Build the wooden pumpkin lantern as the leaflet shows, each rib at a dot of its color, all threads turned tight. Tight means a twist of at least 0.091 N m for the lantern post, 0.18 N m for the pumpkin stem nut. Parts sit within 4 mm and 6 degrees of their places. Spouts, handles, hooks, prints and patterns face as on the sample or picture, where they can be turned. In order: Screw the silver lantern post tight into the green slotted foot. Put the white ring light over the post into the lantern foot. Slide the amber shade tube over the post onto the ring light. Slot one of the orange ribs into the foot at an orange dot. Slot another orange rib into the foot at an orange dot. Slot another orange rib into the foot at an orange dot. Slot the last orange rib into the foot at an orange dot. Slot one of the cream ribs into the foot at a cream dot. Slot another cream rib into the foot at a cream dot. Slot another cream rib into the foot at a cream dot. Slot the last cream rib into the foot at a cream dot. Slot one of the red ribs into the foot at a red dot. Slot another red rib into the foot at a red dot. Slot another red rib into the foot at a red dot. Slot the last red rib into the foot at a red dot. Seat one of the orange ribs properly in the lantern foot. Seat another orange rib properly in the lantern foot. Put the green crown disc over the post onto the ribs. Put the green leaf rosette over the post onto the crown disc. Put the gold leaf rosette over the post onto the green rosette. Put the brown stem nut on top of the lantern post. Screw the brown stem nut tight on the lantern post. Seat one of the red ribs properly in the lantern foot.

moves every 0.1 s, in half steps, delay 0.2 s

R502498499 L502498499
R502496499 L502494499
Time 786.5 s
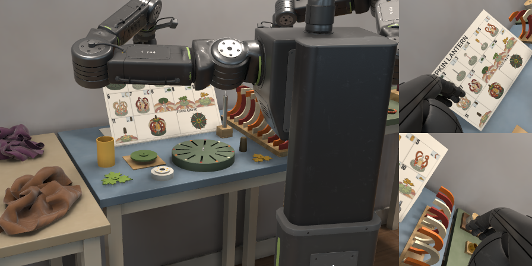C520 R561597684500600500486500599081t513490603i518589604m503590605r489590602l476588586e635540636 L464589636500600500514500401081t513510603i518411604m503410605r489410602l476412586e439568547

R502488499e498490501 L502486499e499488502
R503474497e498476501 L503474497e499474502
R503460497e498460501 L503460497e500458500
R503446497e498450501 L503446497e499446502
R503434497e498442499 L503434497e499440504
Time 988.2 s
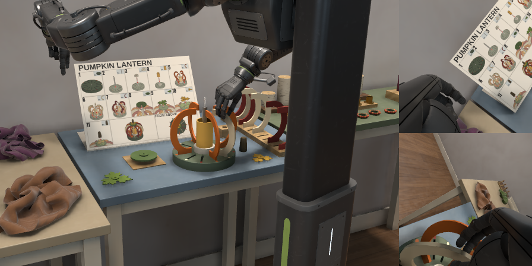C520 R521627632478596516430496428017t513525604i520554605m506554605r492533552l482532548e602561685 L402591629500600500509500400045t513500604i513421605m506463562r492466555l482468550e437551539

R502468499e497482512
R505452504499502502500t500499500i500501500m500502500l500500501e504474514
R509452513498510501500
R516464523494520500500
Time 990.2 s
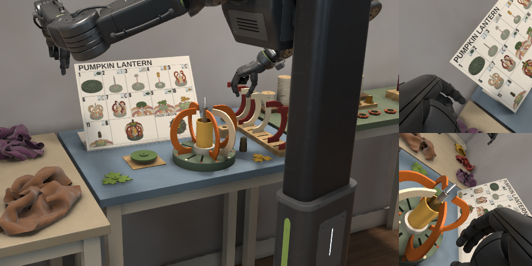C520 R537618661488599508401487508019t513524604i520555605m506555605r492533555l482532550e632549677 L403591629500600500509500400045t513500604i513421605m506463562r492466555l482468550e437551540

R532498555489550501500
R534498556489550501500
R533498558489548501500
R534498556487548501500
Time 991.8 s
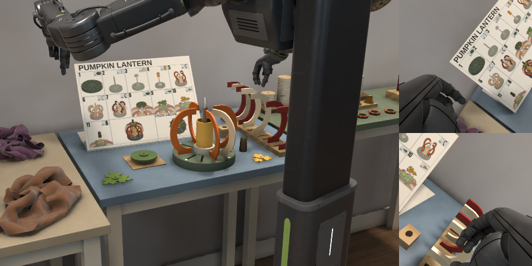C520 R555618694488599495455499589019t513524604i520555605m506555605r492533555l482532550e638539675 L403591629500600500509500400045t513500604i513421605m506463562r492466555l482468550e437551540

R502504499500502500500
hold
hold
hold
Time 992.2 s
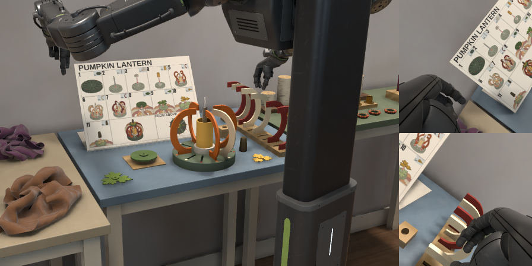C520 R556621695488599495458500591019t513524604i520555605m506555605r492533555l482532550e638541675 L403591629500600500509500400045t513500604i513421605m506463562r492466555l482468550e437551540

hold
R501518496e493508504
R502534494498498501500
R502542494
R504540495
R501526496
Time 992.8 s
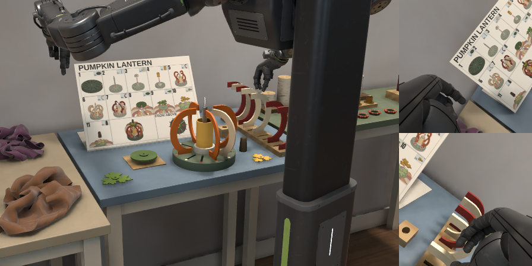C520 R556623694487599494458500591019t513524604i520555605m506555605r492533555l482532550e637542675 L403591629500600500509500400045t513500604i513421605m506463562r492466555l482468550e437551540

hold
hold
Rt500502500i500498500m500497500
Rt500505500i500496500m500494500
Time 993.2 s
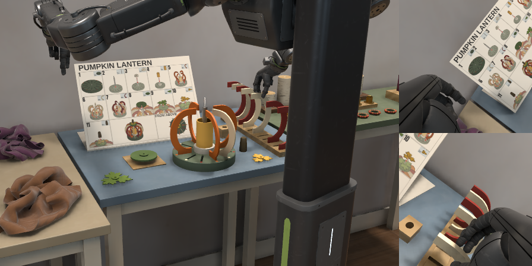C520 R556628694487599493457500590019t513524604i520555605m506555605r492533555l482532550e636545675 L403591629500600500509500400045t513500604i513421605m506463562r492466555l482468550e437551540

Ri500496500
Rt500504500i500496500m500494500
Rt500504500i500496500m500494500
Rt500504500i500496500m500494500
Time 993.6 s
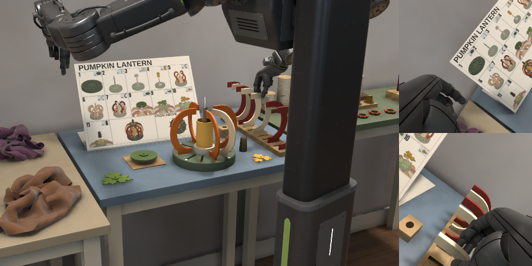C520 R556629694487599493457500590011t513527604i520552605m506551606r492533555l482532550e636545675 L403591629500600500509500400045t513500604i513421605m506463562r492466555l482468550e437551540

Rt500504500i500495500m500494499
Rt500499500i500495500m499499499
Ri500495500
Rt500505499i499499500m499497499
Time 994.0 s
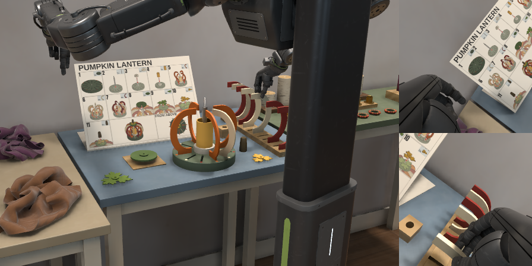C520 R556629694487599493457500590004t513530605i520547605m506546606r492533555l482532550e636545675 L403591629500600500509500400045t513500604i513421605m506463562r492466555l482468550e437551540

Rt500511497i499499499m500494498r500501499l500501499
Rt501516495i499497498m500493497r500500497l501500498
R502498499i499495497m500493496
R502486499m499492496r500500498l501500498
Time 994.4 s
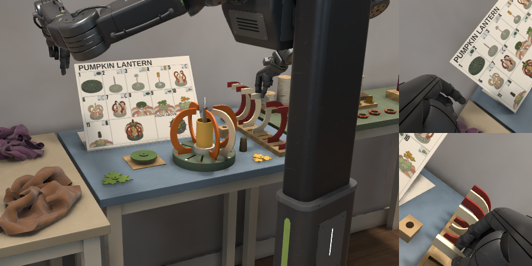C520 R556629694487599493457500590003t513530605i520545606m505545606r492534555l482532550e636545675 L403591629500600500509500400045t513500604i513421605m506463562r492466555l482468550e437551540

R502472499r500500498l501500498
R501462498r500500498
R501462498r500500498l500500498
R501472498
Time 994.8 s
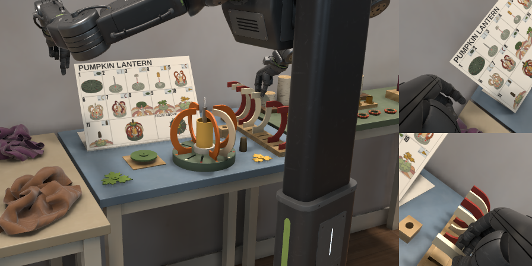C520 R556627694487599493457501590002t513531605i520545605m506545605r492534552l483533547e636544675 L403591629500600500509500400045t513500604i513421605m506463562r492466555l482468550e437551540

Rr500500498l500500498
hold
hold
hold
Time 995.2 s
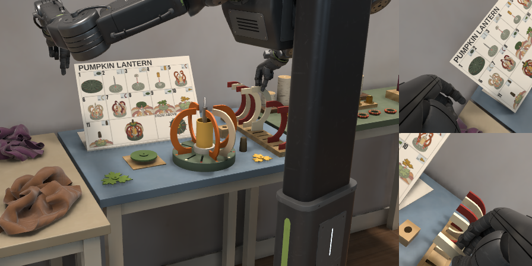C520 R556623694487599493457500590002t513531605i520545605m505544605r492533550l482533545e637541675 L403591629500600500509500400045t513500604i513421605m506463562r492466555l482468550e437551540

R497480495500498500500r500501499l500501499
R489462486500494500500
R466460467500486500500
R441470445499474502500
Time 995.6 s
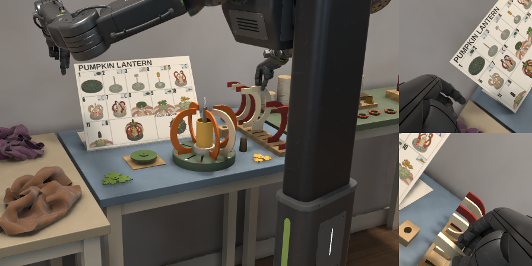C520 R556622694487599493457501590002t513531605i520545605m505544605r492534549l482533544e638541675 L403591629500600500509500400045t513500604i513421605m506463562r492466555l482468550e437551540

R416482424499464504500i499496499r499501499l500501500
R401486409499458504500
R393488402499454504500
R390488399499452504500e427574516
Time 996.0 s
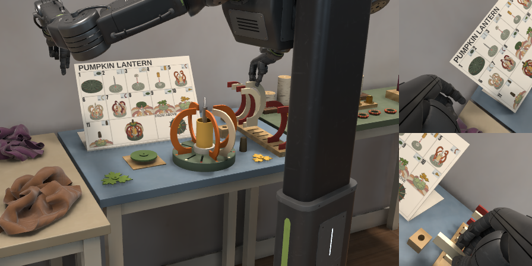C520 R548617687488599492448500585002t513531605i520546605m505544605r492534548l482534543e636543676 L403591629500600500509500400045t513500604i513421605m506463562r492466555l482468550e437551540

R390488399498452506500e418572516
R395490403498454506500e413568514
R410496416499462504500e420558510
R432504434499470504500
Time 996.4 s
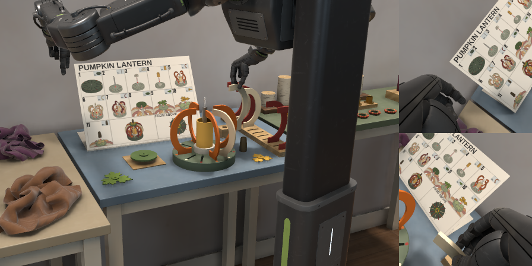C520 R531615672488599488428500570002t513531605i520546605m505544605r491535547l482534543e626554678 L402591629500600500509500400045t513500604i513421605m506463562r492466555l482468550e437551540

R458522459499480502500
R479536477
R495534490
hold
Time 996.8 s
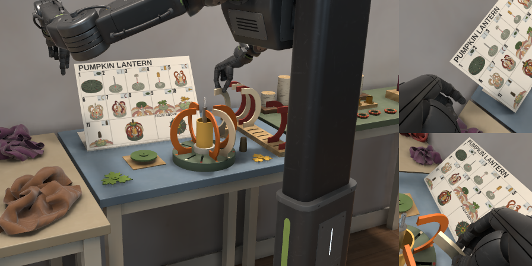C520 R519616661489598486417499555002t513531605i520546605m505544605r491535547l482534543e615563679 L402591629500600500509500400045t513500604i513421605m506463562r492466555l482468550e437551539

hold
hold
hold
hold
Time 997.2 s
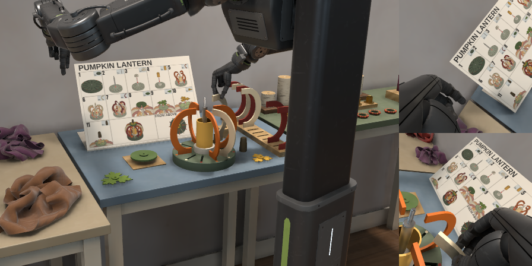C520 R518620660489598485416499554002t513531605i520546605m505544605r491535547l482534543e614565678 L402591629500600500509500400045t513500604i513421605m506463562r492466555l482468550e437551539

R496500501498498501500
R489500501497496503500
hold
R494498500497498503500t500512496i499495498m499491496r500501499l500501499
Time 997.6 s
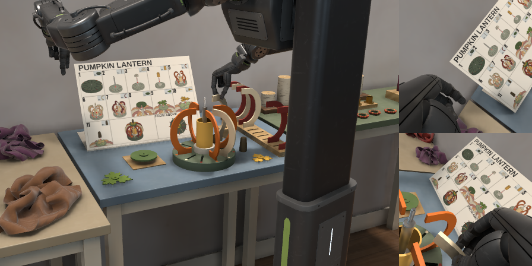C520 R517620660489598485415499553002t513531605i520546605m505544605r491535547l482534543e614565678 L402591629500600500509500400045t513500604i513421605m506463562r492466555l482468550e437551539

hold
hold
hold
hold
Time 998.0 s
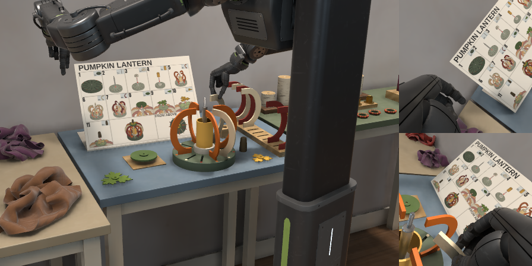C520 R516620660488598483415498552001t513531605i520546605m505544606r491536547l482535542e613565678 L402591629500600500509500400045t513500604i513421605m506463562r492466555l482468550e437551539

R504502501
R506504502500498500500
R508508502
R506508500
R504508501
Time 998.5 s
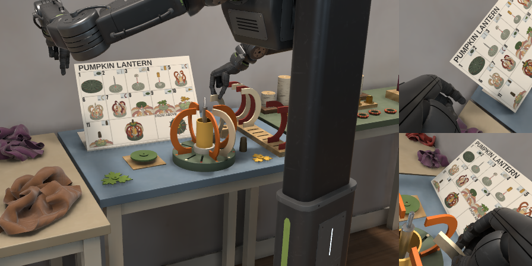C520 R516621660488598483414498552001t513531605i520546605m505544606r491536547l482535542e613565678 L402591629500600500509500400045t513500604i513421605m506463562r492466555l482468550e437551539

R503508503
R503508503
R505510504
R506510502
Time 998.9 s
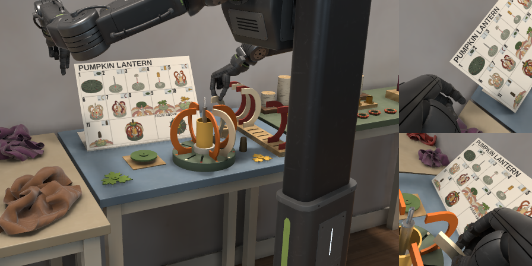C520 R517622660488598483414498551001t513531605i520546605m505544606r491536547l482535542e614565678 L402591629500600500509500400045t513500604i513421605m506463562r492466555l482468550e437551539

R503510497
R500508492
R499508489
R499508487
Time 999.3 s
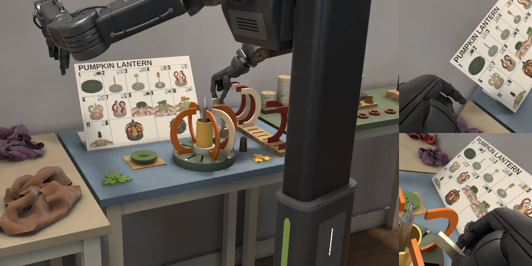C520 R517623661488598483414498551001t513531605i520546605m505544606r491536547l482535542e614565678 L402591629500600500509500400045t513500604i513421605m506463562r492466555l482468550e437551539

R499508487
R498508487
R498508487
R499508489
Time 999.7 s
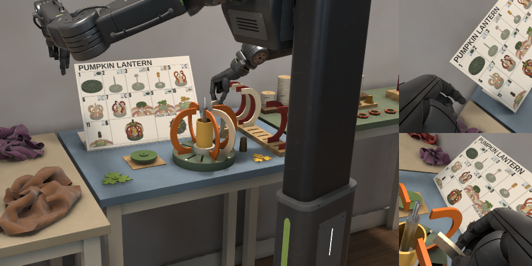C520 R517625659488598483414498551002t513531605i520546605m505544606r491536547l482535542e613566677 L402591629500600500509500400045t513500604i513421605m506463562r492466555l482468550e437551539

hold
hold
hold
Rt500511496i499497499m500492495
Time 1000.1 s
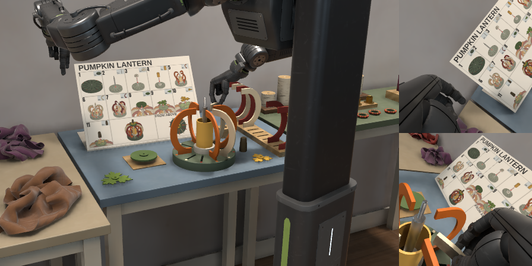C520 R516626658488598483414498551001t513531605i520546605m505544606r491536547l482535542e612568676 L402591629500600500509500400045t513500604i513421605m506463562r492466555l482468550e437551539

Rt500505498i500499499m500496498
Rt500499500i500501500m499500500
Rm499501500
Rt500499500i500502500m500502500
Rt500498500i500503500m500503500
Rt500496500i500504500m500504500
Rt500495500i500506500m500508500r500499503l500499503
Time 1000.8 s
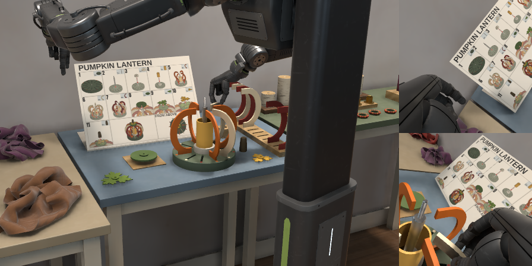C520 R516626658488598483414498551005t513528605i520547605m505545606r491536547l482535542e612568676 L402591629500600500509500400045t513500604i513421605m506463562r492466555l482468550e437551540

Rt499498500l501497503
Rr500498506l500499504
Rr500499503l501498503
Rr500500502l500500504
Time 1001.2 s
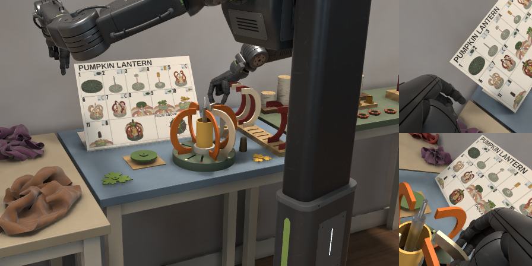C520 R516626658488598483414498551015t513524605i520552605m505552605r491535549l482534544e612568676 L402591629500600500509500400045t513500604i513421605m506463562r492466555l482468550e437551539

Rr500500502
Rr500499502
R502498499r500499502
R502482501r500500502l501500501
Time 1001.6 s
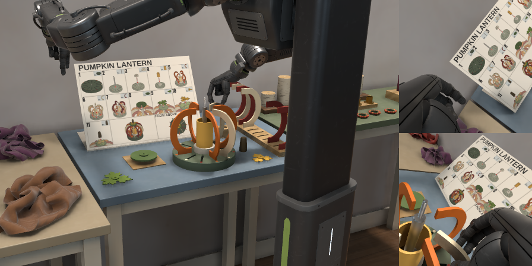C520 R516626658488598483414498551016t512525605i520554605m505554606r491534552l482533549e612568676 L402591629500600500509500400045t513500604i513421605m506463562r492466555l482468550e437551539

R504460501t500502500m500499500
R514450517502504499500i500498501
R527454537503512497500
R546470565506522493500i500499500m500499500
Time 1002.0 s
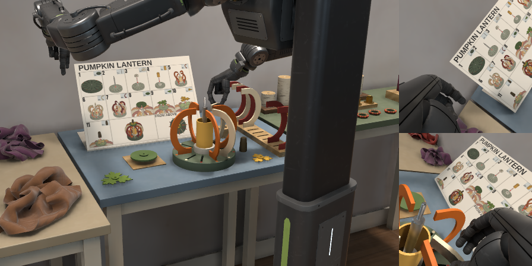C520 R516624658488598483414498551016t512525605i520554605m505554606r492533555l482533550e613567677 L402591629500600500509500400045t513500604i513421605m506463562r492466555l482468550e437551539

R561484591507532492500e542452512
R573492607507536490500
R577496614508540488500
R581498617510540488500
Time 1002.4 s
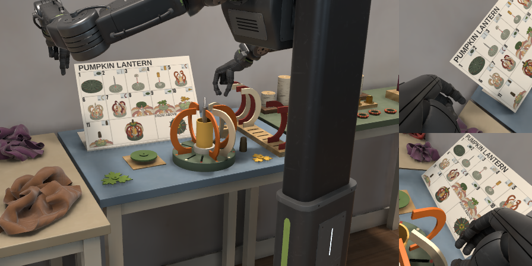C520 R521619666489598486419499559013t513527605i520552605m505552606r492534555l482533550e618562678 L402591629500600500509500400045t513500604i513421605m506463562r492466555l482468550e437551539

R581498617510542488500
R581498617510542486500
R581498617510540486500
R574498611510538488500
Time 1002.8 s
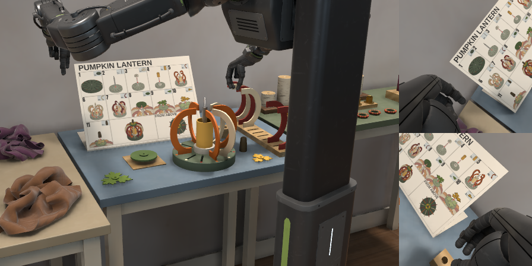C520 R533618684493599492434501575013t513527605i520552605m505552605r492534555l482533550e625553679 L402591629500600500509500400045t513500604i513421605m506463562r492466555l482468550e437551539

R567500599507534490500
R551508575507526492500
R534522547504518495500
R520524525503510497500
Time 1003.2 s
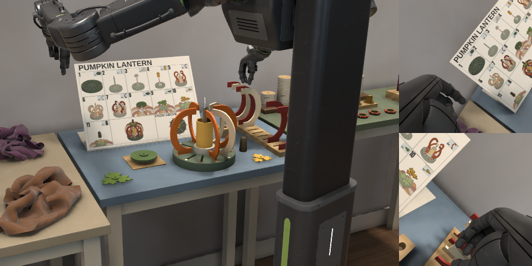C520 R545618702498600498451501587013t513527605i520552605m505552605r492534555l482533550e629548679 L403591629500600500509500400045t513500604i513421605m506463562r492466555l482468550e437551539

R510518509
hold
hold
hold
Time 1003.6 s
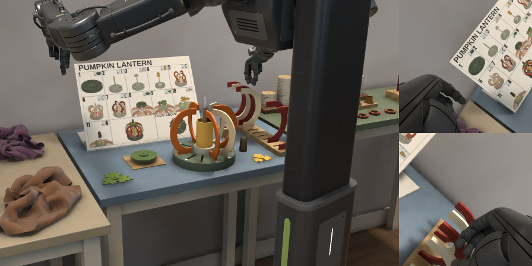C520 R549621709501600499458501591013t513527605i520552605m505552605r492534555l482533550e629548679 L403591629500600500509500400045t513500604i513421605m506463562r492466555l482468550e437551539

hold
hold
R501518498e493506502
R501536498501498502500e489514501
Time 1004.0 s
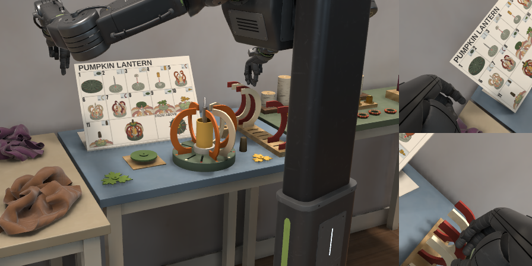C520 R550622709501600500458501591013t513527605i520552605m505552605r492534555l482533550e629549679 L403591629500600500509500400045t513500604i513421605m506463562r492466555l482468550e437551539

R501544498
R502538499
R502524499500500500500
hold
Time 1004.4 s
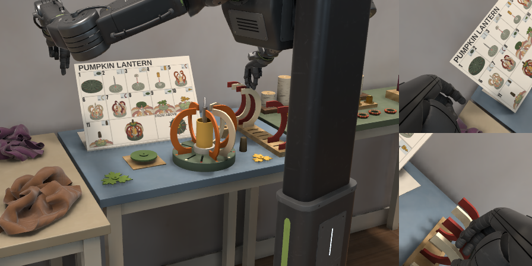C520 R549626709500600500458500591013t513527605i520552605m505552605r492534555l482533550e628550679 L403591629500600500509500400045t513500604i513421605m506463562r492466555l482468550e437551539

R501504498
Rt500504500i500497500m500497500
Rt500506500i500495500m500495500
Rt500506500m500494500
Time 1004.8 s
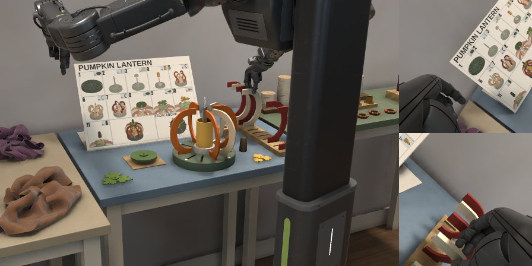C520 R549629709500600500458500591013t513527605i520552605m505552605r492534555l482533550e627552679 L403591629500600500509500400045t513500604i513421605m506463562r492466555l482468550e437551539

Rt500506500i500495500m500494500
R502496499t500502499i500495500m500498499
R502486501m500500499
R500472500t501508497i499498499m500496498
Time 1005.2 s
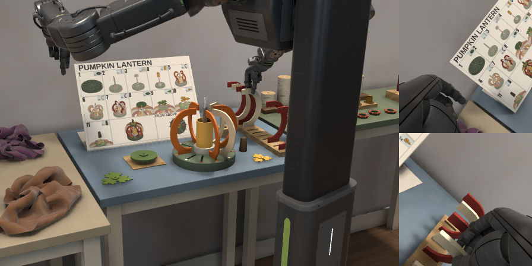C520 R549629709500600500458500591004t513531605i520548605m505547606r492534555l482533550e627552679 L402591629500600500509500400045t513500604i513421605m506463562r492466555l482468550e437551539

R499464502t501514496i498497498m500494498r500500498l500500498
R500462500t502517494i498496497m500493497
R500472500t501515495i498494498m499493497r500500497
Rl501500498
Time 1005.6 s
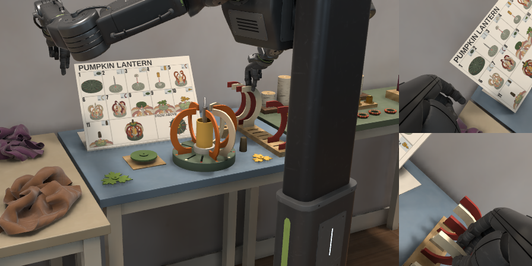C520 R549627709500600500458500591003t513531605i520546606m505547605r492534555l482533550e628550679 L403591629500600500509500400045t513500604i513421605m506463562r492466555l482468550e437551539

Rr500500498
Ri499493497r500500498l501500498
R502498499
Rr500500498l500500498
